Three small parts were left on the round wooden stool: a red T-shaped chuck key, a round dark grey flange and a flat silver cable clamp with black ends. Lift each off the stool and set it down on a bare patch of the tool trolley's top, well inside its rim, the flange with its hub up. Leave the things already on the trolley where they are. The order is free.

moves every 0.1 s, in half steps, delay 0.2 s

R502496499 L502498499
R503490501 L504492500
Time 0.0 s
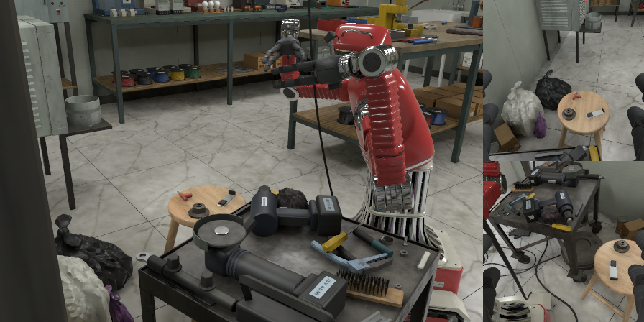C522 R542574674484544412403512523126t518426647i518574647m482574647r482426647e563617767 L535560548426530560565511575126t518574647i518426647m482426647r482574647e596622506

R504478500501500502500e511476507 L506478499501500502500e489488502
R506462499e520458509 L509462499e488474503
R509448499499500503500e523446507 L509448499e489458502
R506442499e518444503 L504442500e493448500
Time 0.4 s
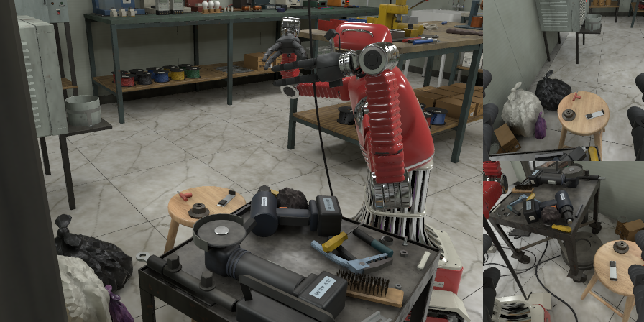C522 R542571674484545412403511523126t518426647i518574647m482574647r482426647e563614768 L536557548426529560565511575126t518574647i518426647m482426647r482574647e595621506

R502448499e516448499 L500448500e497452499
R502456499e516456499 L502456499e501462502
R500458500e516458499 L502458499e501464502
R501456502e516456499 L500456500e501462502
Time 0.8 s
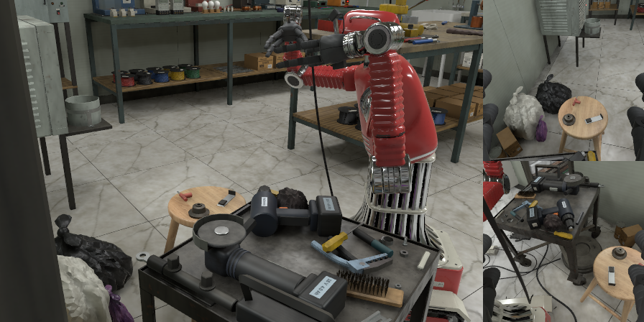C522 R543560674484544412403510523126t518426647i518574647m482574647r482426647e567602768 L537546548426529560565511575126t518574647i518426647m482426647r482574647e594610506

R503458501e516458499 L502458499e503462501
R500464500e515462498 L500462500e503466501
R497464499e514462496 L498462501e501466502
R498468501e515466498 L498466501e498470504
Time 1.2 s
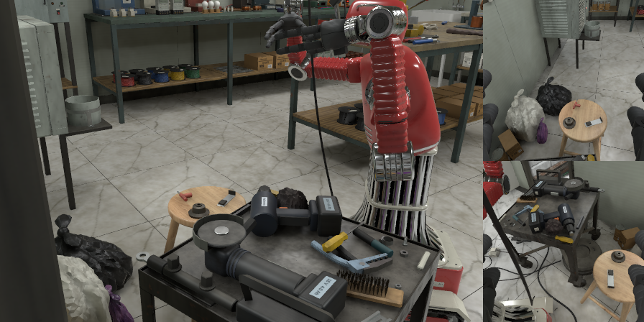C522 R543551674484544412403510523126t518426647i518574647m482574647r482426647e571593768 L536538548426529560565511575126t518574647i518426647m482426647r482574647e594601506

R498478501501500497500e516476499 L498478501e495480508
R497492502 L496492500499500498500e494494506
hold
R500500500
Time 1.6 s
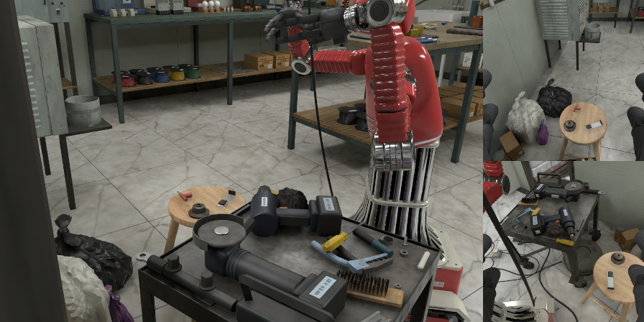C522 R542546674484544412403512523126t518426647i518574647m482574647r482426647e574586768 L536532548426529560565511575126t518574647i518426647m482426647r482574647e594595507

hold
hold
hold
hold
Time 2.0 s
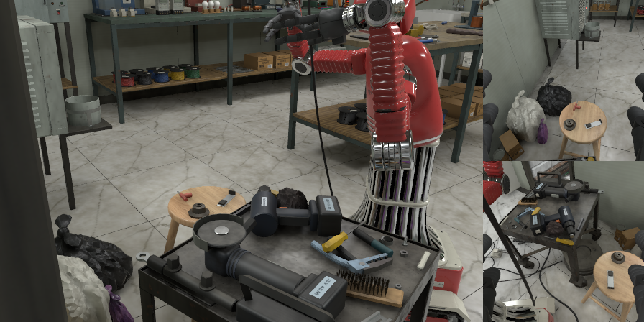C522 R542547674484545412403512523126t518426647i518574647m482574647r482426647e575586768 L535532548426530560565511575126t518574647i518426647m482426647r482574647e594595507

hold
hold
hold
hold
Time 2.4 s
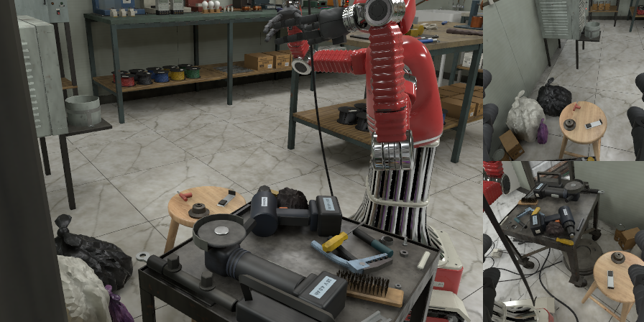C522 R542546674484545412403512523126t518426647i518574647m482574647r482426647e575586768 L535532548426530560565511575126t518574647i518426647m482426647r482574647e594595507

hold
hold
hold
hold
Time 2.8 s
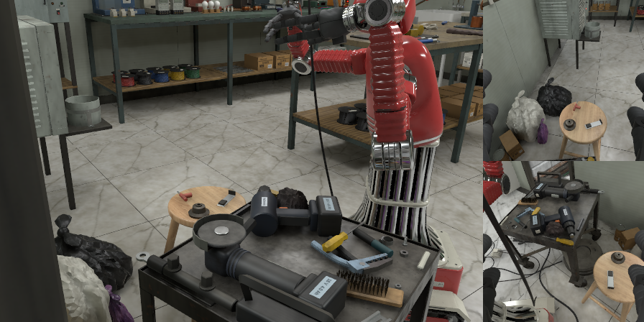C522 R542546674484545412403512523126t518426647i518574647m482574647r482426647e575586768 L535532548426530560565511575126t518574647i518426647m482426647r482574647e594595507

hold
L501498502
L498498504
L494498506
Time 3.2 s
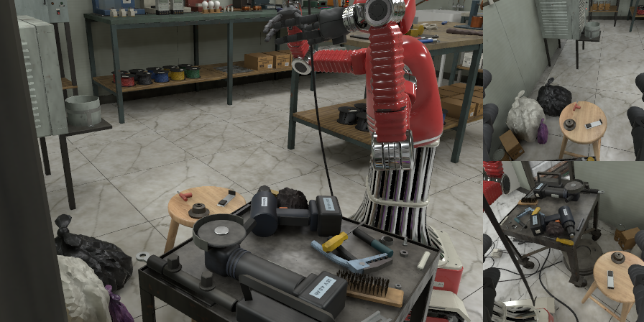C522 R542546674484545412403512523126t518426647i518574647m482574647r482426647e575586768 L535532548426530560565511575126t518574647i518426647m482426647r482574647e594595507

L492498510501502497500e489498502
L490500511e488498503
L487500513501502497500e494496501
L485500514501502497500e492494503
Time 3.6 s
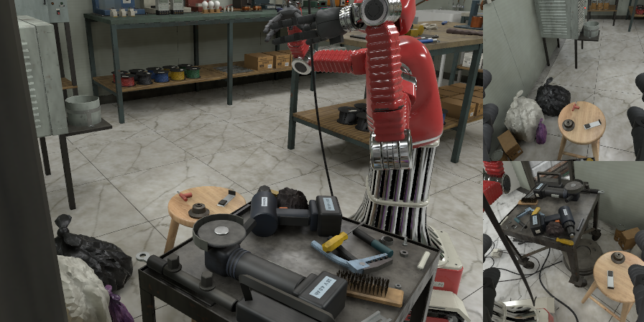C522 R542546674484545412403512523126t518426647i518574647m482574647r482426647e574586768 L534533550427531561566510574126t518574647i518426647m482426647r482574647e593594507

L485500517500502496500e488494503
L481502519e488494503
L479502520498502497500e489494502
L481504522500504496500e488492503
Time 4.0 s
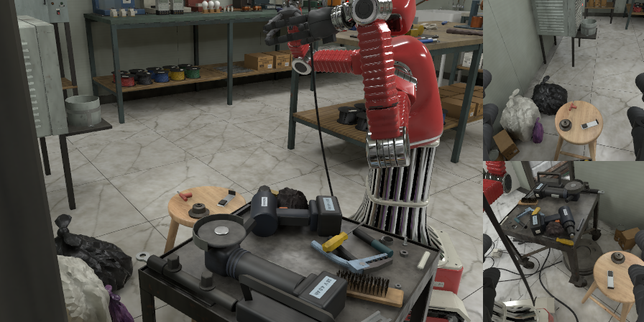C522 R542546674484545412403512523126t518426647i518574647m482574647r482426647e575586768 L530533553428533562567508574126t518574647i518426647m482426647r482574647e591593508

L477504524500504496500e486492504
L477504527500502496500e486492504
L477506527499502494500e488490503
L473508529499502494500e482490504
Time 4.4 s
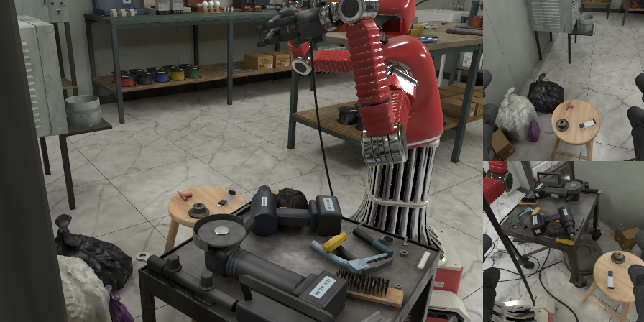C522 R542546674484545412403512523126t518426647i518574647m482574647r482426647e574586768 L525535558431536563569506572126t518574647i518426647m482426647r482574647e588591508

L471508530499502494500e482488504
L474510530499500494500e486488504
L474510530496500493500e488486503
L472514531496502493500e486488504
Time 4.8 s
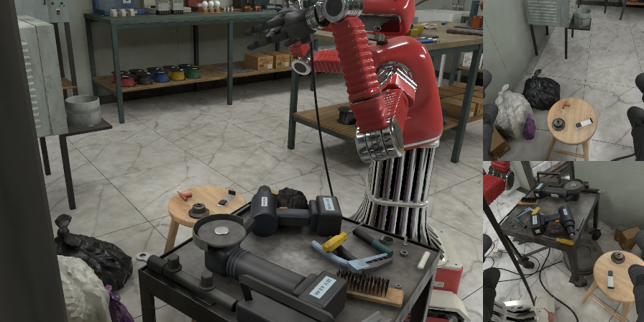C522 R542547674484545412403512523126t518426647i518574647m482574647r482426647e574586768 L519538564434541563570504571126t518574647i518426647m482426647r482574647e585589509

L470516531497500492500e484488505
L472518531497500492500e484490505
L476518529496500493500
L473520529496500493500
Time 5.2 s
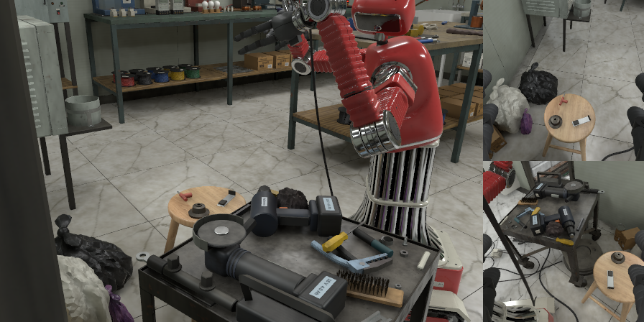C522 R542546674484545412403512523126t518426647i518574647m482574647r482426647e574586768 L512541571437546562570501571126t518574647i518426647m482426647r482574647e583585510

L474520526496498493500e494486501
L474524526495498492500e496482500
L476526522495496492500e498478501
L475528520495496492500e498480501
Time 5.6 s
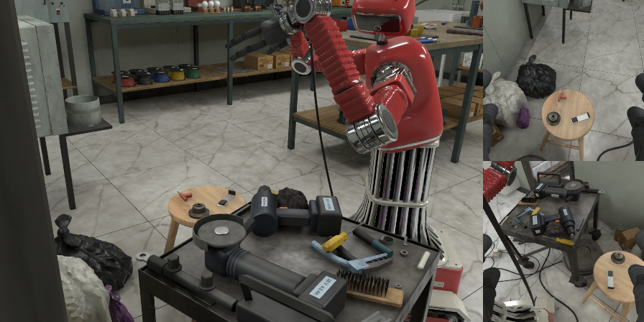C522 R542546674484545412403512523126t518426647i518574647m482574647r482426647e574586768 L507547577439552560570500571126t518574647i518426647m482426647r482574647e580582510

L476528518496496493500e498480501
L476532515496496493500e497488499
L475534513495496492500e497488499
L480532510495494492500e500482500
